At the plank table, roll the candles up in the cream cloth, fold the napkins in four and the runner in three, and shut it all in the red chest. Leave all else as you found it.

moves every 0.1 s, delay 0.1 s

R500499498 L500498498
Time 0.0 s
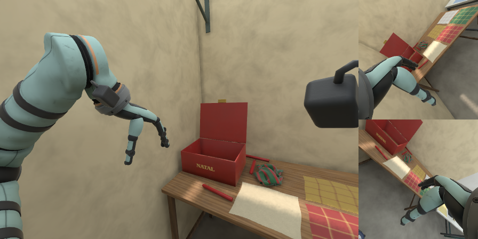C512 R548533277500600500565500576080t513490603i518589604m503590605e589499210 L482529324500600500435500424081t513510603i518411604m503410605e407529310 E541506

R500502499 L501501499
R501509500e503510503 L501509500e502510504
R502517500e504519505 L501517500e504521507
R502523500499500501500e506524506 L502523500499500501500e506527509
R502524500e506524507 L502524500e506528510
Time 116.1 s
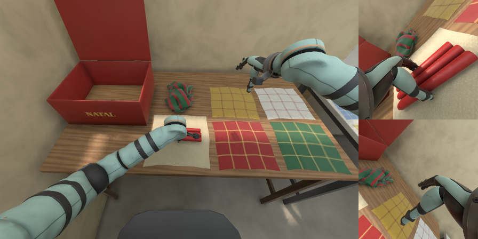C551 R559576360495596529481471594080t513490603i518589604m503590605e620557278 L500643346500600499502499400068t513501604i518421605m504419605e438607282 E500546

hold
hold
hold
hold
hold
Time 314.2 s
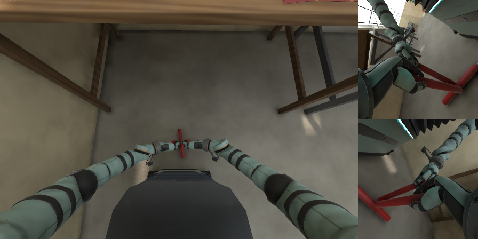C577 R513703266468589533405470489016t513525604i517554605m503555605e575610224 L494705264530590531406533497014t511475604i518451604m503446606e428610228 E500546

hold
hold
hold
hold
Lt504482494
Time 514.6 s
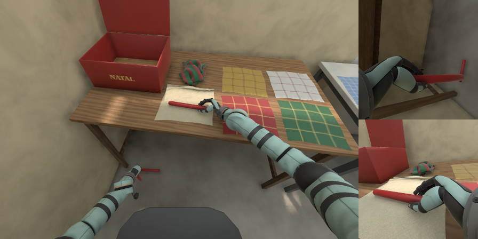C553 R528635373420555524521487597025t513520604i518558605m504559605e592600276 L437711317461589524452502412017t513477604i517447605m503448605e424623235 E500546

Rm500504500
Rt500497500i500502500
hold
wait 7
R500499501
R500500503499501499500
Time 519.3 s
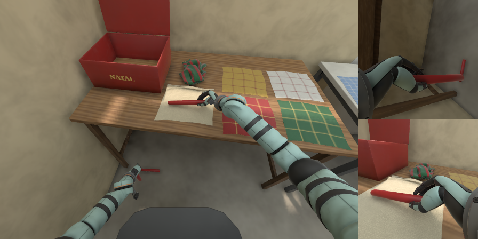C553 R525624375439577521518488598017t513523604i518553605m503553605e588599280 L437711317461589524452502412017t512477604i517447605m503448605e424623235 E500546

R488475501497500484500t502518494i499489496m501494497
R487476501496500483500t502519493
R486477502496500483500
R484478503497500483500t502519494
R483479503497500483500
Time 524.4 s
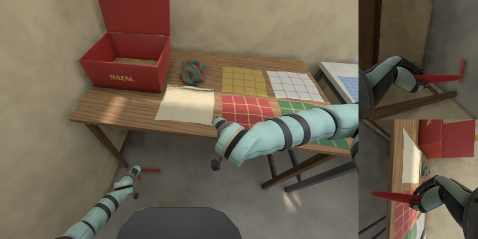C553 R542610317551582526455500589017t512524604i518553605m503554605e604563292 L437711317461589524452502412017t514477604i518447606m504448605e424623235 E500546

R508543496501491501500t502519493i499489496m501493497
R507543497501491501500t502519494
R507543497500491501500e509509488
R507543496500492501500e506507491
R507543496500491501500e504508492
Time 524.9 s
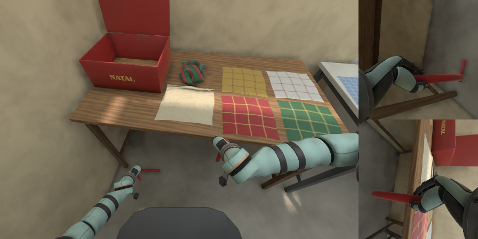C553 R546635316546582534442499581016t513524604i518552605m504554605e610572284 L437711318461589524452502412017t514477604i518447606m504448605e424623236 E500546

R507543496500491501500e503508493
R508543497501491501500e501510494
R508542497501491501500e499511495
R508543497500491501500e497512496
R508543497500492501500e495514496
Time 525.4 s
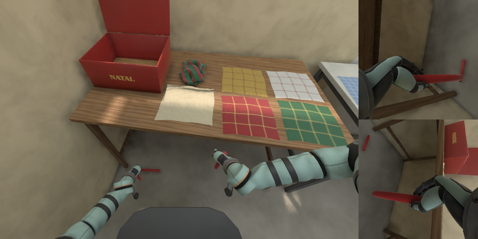C553 R550660315538582542429498570016t513524604i518552605m504554605e609578280 L437711318461589524452502412017t514477604i518447606m504448605e424623236 E500546

R507542497500492501500e493516496 Lt500485496i499511496
R507542497500491501500e491517496
R507542497500491501500e490518496
R508543496500492501500e488521495
R507537497500493501500e488519495
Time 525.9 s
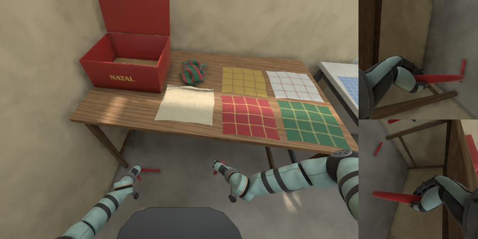C553 R554685314530583548418496558016t513524604i518552605m504554605e604589278 L437711318461589524452502412017t513477604i518447605m504448605e424623236 E500546

R505525498500495501500
R503514498500497500500
R501505499
Rt502516495i500491497m500494497
R499498499t502513496i500493498m500495498
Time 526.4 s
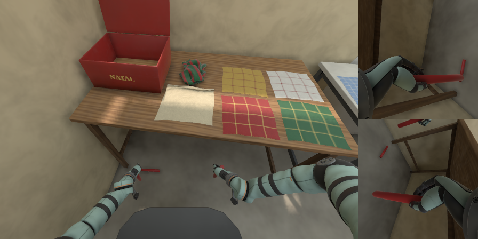C553 R555693313527583549415496553016t513524604i518552605m504554605e601594276 L437711318461589524452502412017t513477604i518447605m504448605e424623236 E500546

hold
hold
hold
R499498501
Lt502485496m500504499
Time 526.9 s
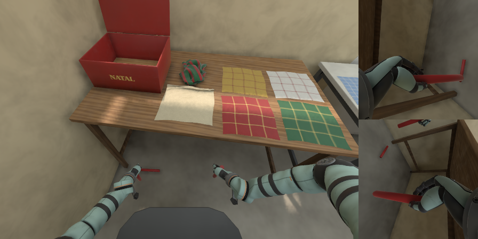C553 R555693314527583549415496553016t513524604i518552605m504554605e601593276 L437711318461589524452502412017t513477604i518447605m504448605e424623236 E500546

hold
hold
R499498499e502502495
Re509508483
Re512513473
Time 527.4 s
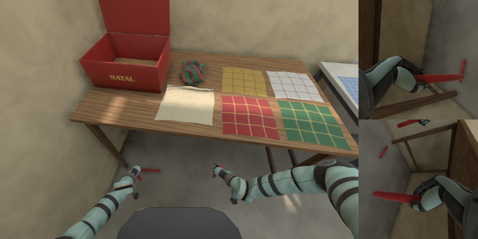C553 R555693314527583549416496553016t514524604i518553605m504554605e603595273 L437711318461589524452502412017t513477605i518447605m503448605e424623236 E500546

Rt500514496e511515469
Rt501515495i499491497m500494497e508515468
Rt501517494i499490496m500493497e505515467
Rt501518494i499489496e502516467
Re499516468
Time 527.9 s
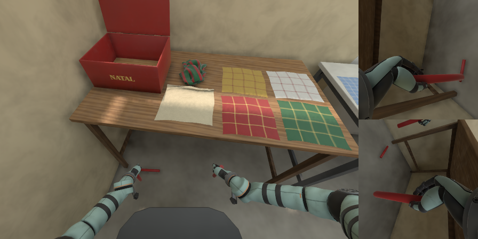C553 R555693314527583549416496553016t513524604i518552605m503554605e607603255 L437711318461589524452502412017t513477605i518447605m503448605e424623236 E500546

Re496515470
Re496510480
R500499499
Rt501515496i499492498m501494498
Rt501512496i499493498m501495498
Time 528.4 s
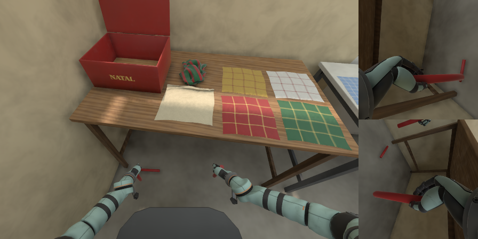C553 R555693314527583549415496553016t513524604i518552605m503554605e605607247 L437711318461589524452502412017t513477605i518447605m503448605e424623236 E500546

hold
R499500500500499500500
R498506500498496499500
R497512500496492499500
R496517501496488500500t501514496i500492497m500494498
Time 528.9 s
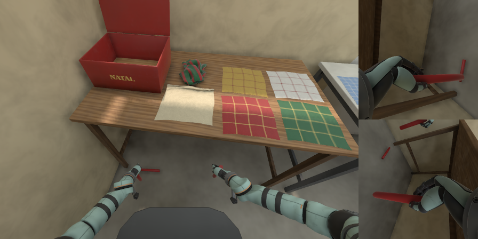C553 R554696314525584548412498548016t513524604i518552605m504554605e604608249 L437711318461589524452502412017t513477605i518447605m503448605e424623236 E500546

R495518501496487500500t501516495i500491497
R494517500495486501500t501518494i499490496m500493497
R493515500496486502500t502519494
R494513498497487503500
R494510497498488504500i500490497
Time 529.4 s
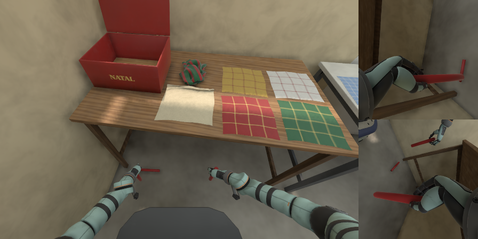C553 R550707314509588547403498523016t513524604i517552605m504553605e595613249 L437711318461589524452502412017t513477605i518447605m503448605e424623236 E500546

R493508497499488505500
R492506497500489506500
R491503498502490508500t501514496i499492498m500494498
R492500498502491508500t500512497i499493498m500495498
R494498498502493506500
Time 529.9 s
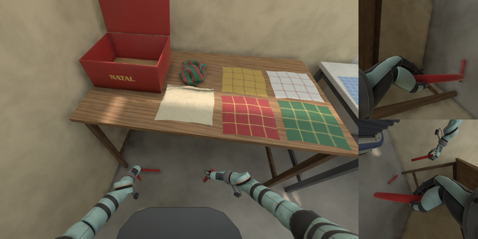C553 R545710313488587548401485503016t513524604i518552605m503554605e585618250 L437711318461589524452502412017t513477605i518447605m503448605e424623236 E500546

R496498498502496504500
Rt501513496
R499498500
hold
hold
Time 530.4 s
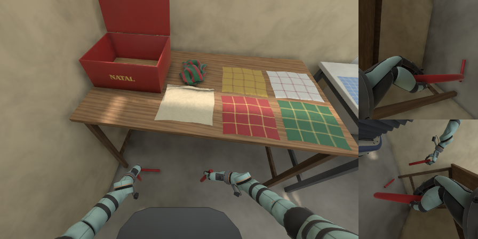C553 R544710313483586549402482499016t513524604i517552605m503554605e583618251 L437711318461589524452502412017t513477605i518447605m503448605e424623236 E500546

R500499499 L500499499
R500502499e499503501 L500503499e503504500
R500507498e501509501 L500508499t503485495i499510497m500504498e504510499
R500512498e505514501 L500512499e503516497
R500516499e507519501 L500516498499500500500e502520497
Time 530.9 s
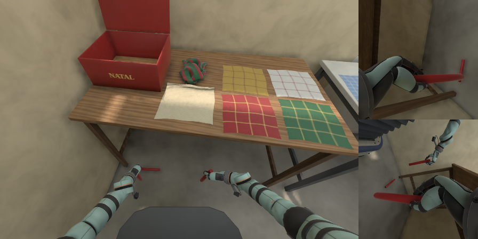C554 R544710311484586549402482499016t513524604i517552605m503554605e584618250 L437711316461589524452502412017t514477604i518447606m503448605e425623234 E500546

R500520500500500501500e504522502 L500520498e503523498
R501524499e501524504 L500524499e506524500
R500524499500500500500e501524504 L500524499e507524500
R500521498e505523501 L500521499t500486496i499512496e503523499
R500518498e508522500 L500518499e500522498
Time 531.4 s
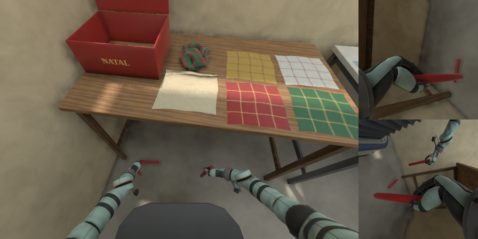C557 R544710303483586548402481499016t513524604i517552605m503554605e586617244 L437711308461589523452501412017t515477604i518447606m503448605e428622226 E500546

R500517499500500500500e509521500 L500517499e499522497
R500517500e508522500 L500518499e499523498
R500519499e507523501 L500519499e500523499
R500518499e508522501 L500518499e499523498
R500517499e509522501 L500517499500500500500e498523498
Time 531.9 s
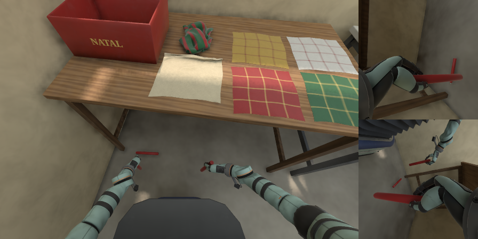C561 R544706295483586548402482499016t513524604i517552605m503554605e590614235 L437708299461589523452501412017t514477604i517447606m503448605e427620216 E500546

R500518499e508522501 L500518500e499523499
R500518500e508522501 L500518500e499523498
R499518500e508523502 L500518499t499486496e500524498
R500519499e508523502 L500519499e500524498
R500519499e507523502 L500519500e500524499
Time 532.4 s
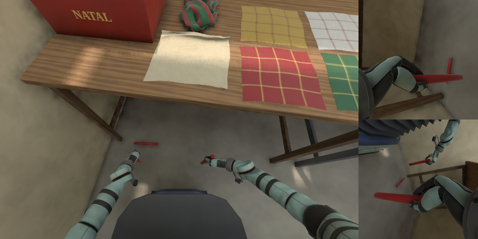C566 R544702286483586548402482499016t513524604i517552605m503554605e595610227 L437703290461589522452501412017t513477604i517447606m503448605e426617206 E500546

R500518500e508523502 L500518500e500523499
R500517500e509522503 L500518499e500523498
R499516500e509522503 L499517499e499523498
R499516500e509522503 L499517500e499523498
R500517500e508522504 L500517501e500524499
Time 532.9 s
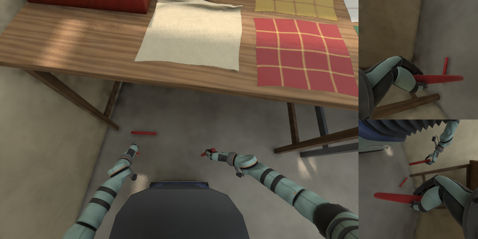C571 R544695276484586548402482499016t513524604i517552605m503554605e601605219 L436696281461589522452501412017t513477604i517447606m503448605e425612195 E500546

R500517500e508522504 L500516501e501523499
R500516501e509521505 L500516501e501523498
R500513501e511520505 L500514501501500500500e500523498
R500509502e513517506 L500509502e498521496
R500504502501500501500e508511505 L500504502e500514498
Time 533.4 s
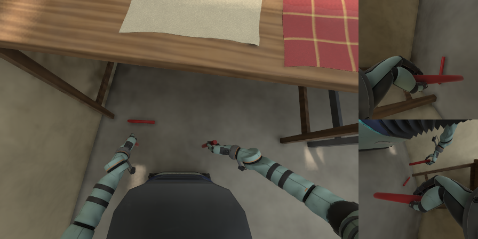C576 R544685267484586548402482499016t513524604i517552605m503554605e607597211 L436686272461589523452501412017t513477604i517447606m503448605e425605183 E500546

R500500502 L500500501502500501500
R500498501501500500500 L500498500
L500500499500500500500
L500501499
hold
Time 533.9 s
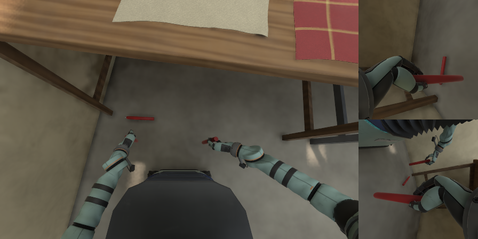C577 R544683267483586549402481499016t513524604i517552605m503554605e608596211 L436684271461589524452502412017t513477604i517447606m503448605e426605182 E500546

L500500499
L499504503500501499500
L498508507501502499500
L496512511501503499500
L494514514501503498500
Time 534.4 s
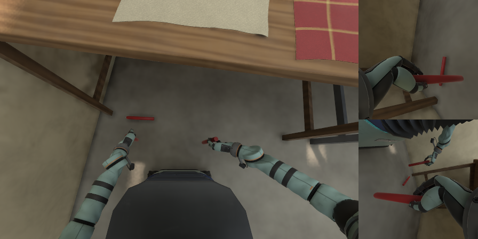C577 R544683267483586549402481499016t513524604i517552605m503554605e608596211 L435688274462589526449503414017t513477604i517447606m503448605e424606186 E500546

L493514515501503498500
L492513515501503499500
L491512516502503499500
L489510516502502498500
L488509516501502498500
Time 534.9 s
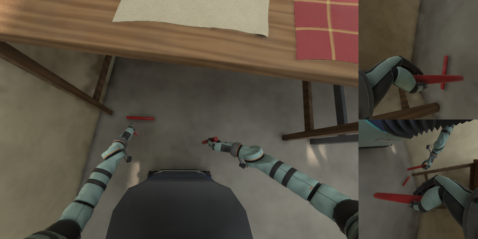C577 R544683266483586549402481499016t513524604i517552605m503554605e608596211 L431696284467589530445508417017t512477604i517447606m503448605e421609198 E500546

L488508517501502499500
L486506517501501499500
L485504517502501498500
L485503517
L485502516501501499500
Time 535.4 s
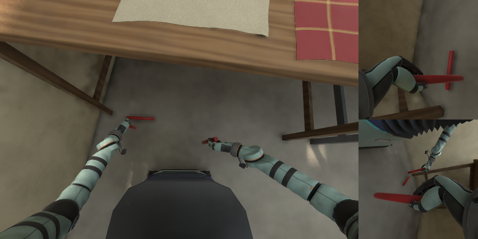C577 R544683266483586549402481499016t513524604i517552605m503554605e608596211 L423700294470589534443511419017t512477604i517447606m503448605e418609211 E500546

L487501513501500499500
L490499510501500499500
L495498505
hold
hold
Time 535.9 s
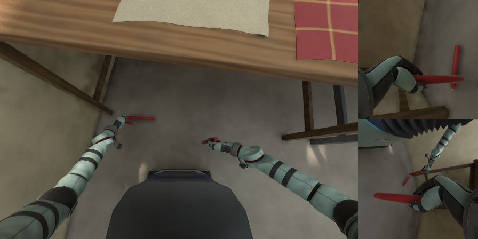C577 R544683266483586549402481499016t513524604i517552605m503554605e608596210 L419701298471589535443513419017t512477604i517447606m503448605e416609217 E500546

hold
hold
L500499499
hold
L500499499
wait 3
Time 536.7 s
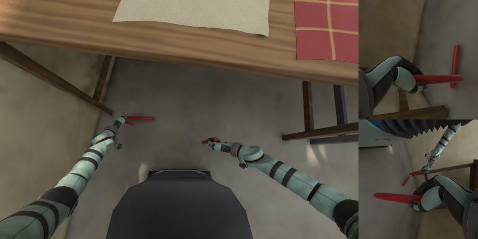C577 R544683266483586549402481499016t513524604i517552605m503554605e608596210 L419701298471589535443513419017t512477604i517447606m503448605e416609217 E500546

B503507495
B510520485
L500500500 B516533476
B520542471
B521544469
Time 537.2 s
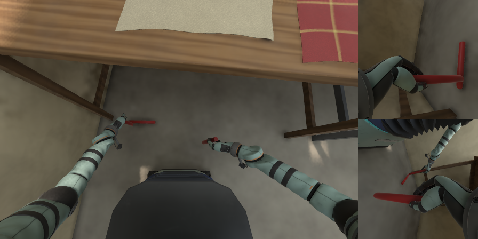C577 R543683267483586549402481499016t513524604i517552605m503554605e607596211 L419701298471589535443513419017t512477604i517447606m503448605e416609218 E500546

R500498499 B519538472
B514528480
B507514491
hold
hold
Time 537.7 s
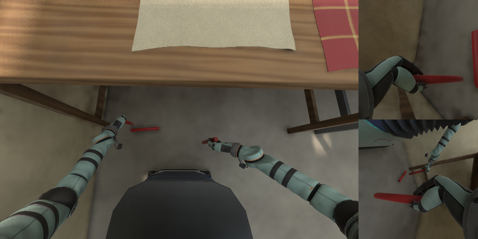C577 R544683266483586549402481499016t513524604i517552605m503554605e608596210 L419701298471589535443513419017t512477604i517447606m503448605e417608217 E500546

hold
hold
hold
hold
L500503501
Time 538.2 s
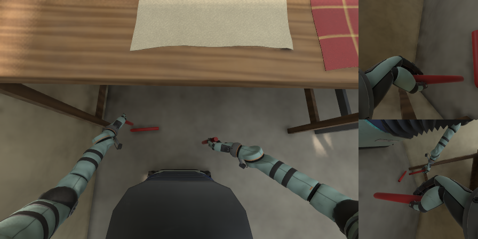C577 R544683266483586549402481499016t513524604i517552605m503554605e608596210 L419701298471589535443513419017t512477604i517447606m503448605e416609217 E500546

L500510501
L501514499
L501515497
L502512495
L502507494
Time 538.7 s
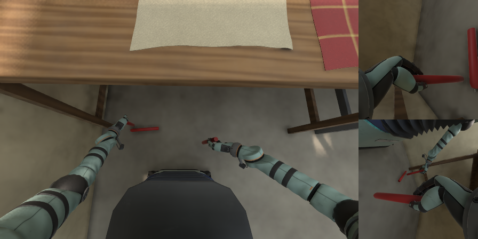C577 R544683266483586549402481499016t513524604i517552605m503554605e608596210 L419709297472589535443514419017t512477604i517447606m503448605e424609227 E500546

L501502493500501500500
L501499492
L500497492500502500500
L499497491499504501500
L499497489499507501500
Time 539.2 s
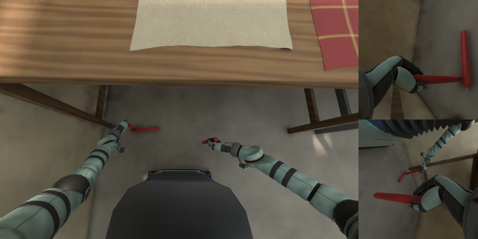C577 R544683266483586549402481499016t513524604i517552605m503554605e608596210 L420710293472589536440513421017t512477604i517447606m503448605e423610224 E500546

L500498486499509500500
L501498485498509500500
L501498485498509500500
Rt500513496 L502498485499509500500
L503498485498509500500t502486496i500511496
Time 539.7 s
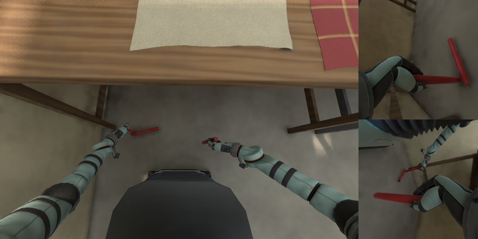C577 R544683266483586549402481499016t513524604i517552605m503554605e608596210 L420710285478590537427510432017t512477604i517447606m503448605e417609219 E500546

L504498486498509500500
L505498485499509500500
L505498484500509499500
L506498483501509499500
L507498483501509500500
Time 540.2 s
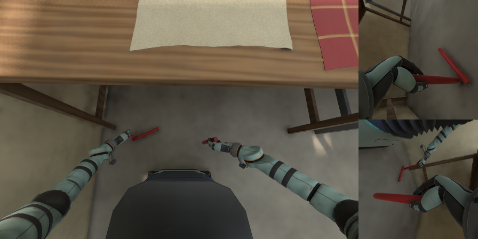C577 R544683266483586549402481499016t512524604i517552605m503554605e608596210 L423710277484590540416509446017t513477604i517447605m503448605e412607214 E500546

L507498485500509500500
L508498484500509500500
L509498484501509500500
L510498486501509499500
L509499486501509499500
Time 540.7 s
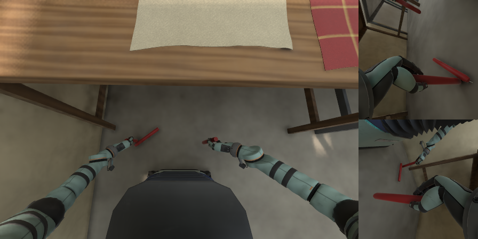C577 R544683266483586549402481499016t512524604i517552605m503554605e608596211 L428710269491590543408510461017t513477604i518447605m503448605e410606210 E500546

L510499486500508500500
L511498487500508500500
L512498487501509499500
L512499487501509499500
L513499488501509500500
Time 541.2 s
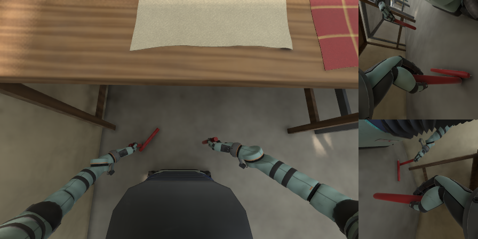C577 R544683266483586549402481499016t512524604i517552605m503554605e608596211 L434710261499589545403510477017t513477604i518447605m503448605e409606208 E500546

L514498489500509500500
L514498490500509500500
L513498491501509500500
L511498494501507499500
L507498496500504499500
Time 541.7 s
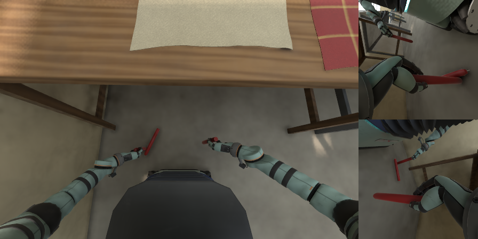C577 R544683266483586549402481499016t512524604i517552605m503554605e608596211 L442710256506589546401511493017t513477604i518447605m503448605e409606208 E500546

hold
L501499499
hold
L500498500
L499498502
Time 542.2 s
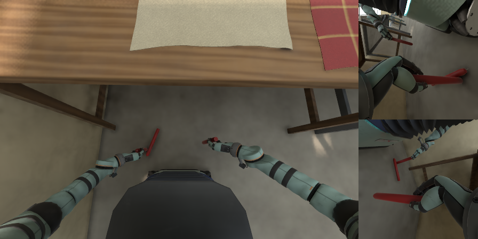C577 R544683266483586549402481499016t512524604i517552605m503554605e608596211 L443710256507589545401511494017t513477604i518447605m503448605e409606208 E500546

L498497509500499500500
L497496517500497500500
L497496524500495500500
L500497528500493500500
Rt502513496 L506497530501490500500
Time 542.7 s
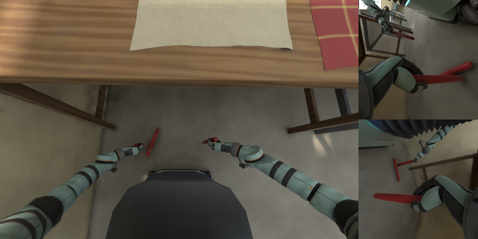C577 R544683266483586549402481499016t512524604i517552605m503554605e608596211 L442709266504589546401511487017t513477604i518447605m503448605e410606214 E500546

L511498529501489500500
L512498529501488500500
L513498529501488500500
L514499528501488500500
L515499526501488500500
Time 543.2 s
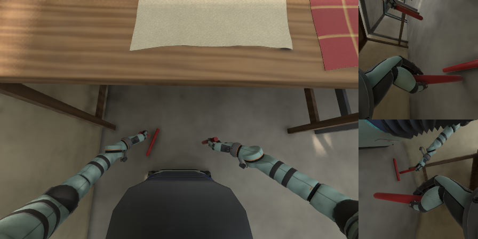C577 R544683266483586549402481499016t513524604i517553605m503554605e608596210 L448709283494588547407512466017t513477604i518447605m503448605e420609220 E500546

L514500519501491500500
L512500511501495500500
L510499504500498501500
L509498499
L509498497
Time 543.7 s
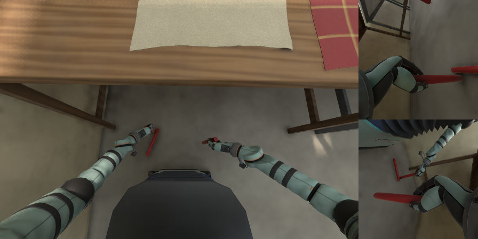C577 R544683266483586549402481499016t513524604i517553605m503554605e608596210 L454710288489588546410511457017t513477604i518447605m503448605e427611222 E500546

L510498497500502500500
L512498496500503500500
L515498495500503500500
L516498495500503500500
L516498494500503499500
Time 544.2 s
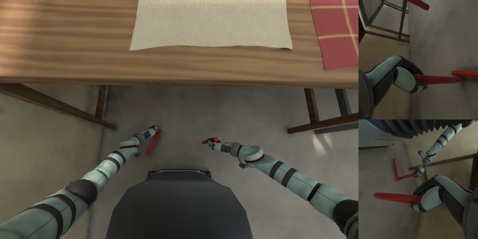C577 R544683266483586549402481499016t513524604i517553605m503554605e608596210 L462710286491588546408511461017t513477604i518447605m503448605e429611221 E500546

L516498492499503499500
L515498492499503500500
L514498491500504500500
L514498491500504500500
L514498490500503500500
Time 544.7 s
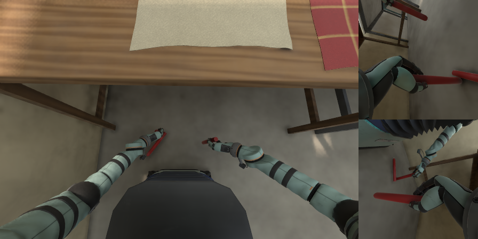C577 R544683266483586549402481499016t513524604i517553605m503554605e608596210 L470710282494589546406511467017t513477604i518447605m503448605e431612220 E500546

L514498489500503500500
L513498489499503500500
L512498488499503500500
L511498487500504499500
L511498487500504499500
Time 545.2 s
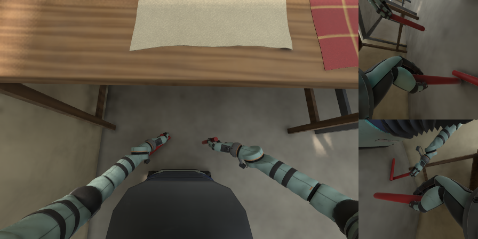C577 R544683266483586549402481499016t513524604i517553605m503554605e607596210 L477710275497589546404510473017t513477604i518447605m503448605e432612216 E500546

L511498487499503500500t503485496m500503499
L510498487499503500500
L509499486500503500500
L508499486500503499500
L506498489
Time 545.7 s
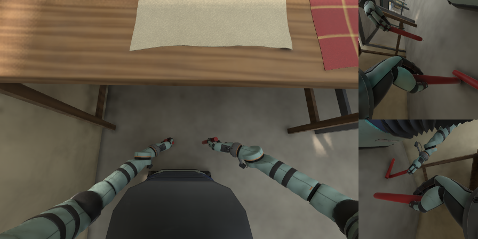C577 R543683266483586549402481499016t513524604i517553605m503554605e607596211 L483710268500589545403510479017t513477604i518447605m503448605e433612213 E500546

L503498492500502500500
hold
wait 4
L500498500
hold
Rt500512496 Lt501485496
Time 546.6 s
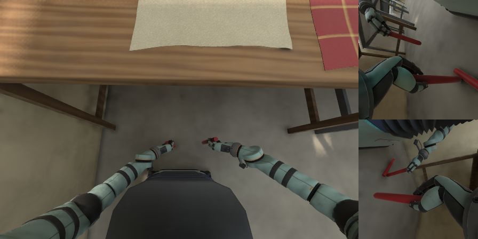C577 R543683266483586549402481499016t513524604i517553605m503554605e607596211 L484710266500589545403510480017t514477604i518447605m503448605e433612212 E500546

hold
hold
L498489504
L495480509500499500500
L489480513500496499500
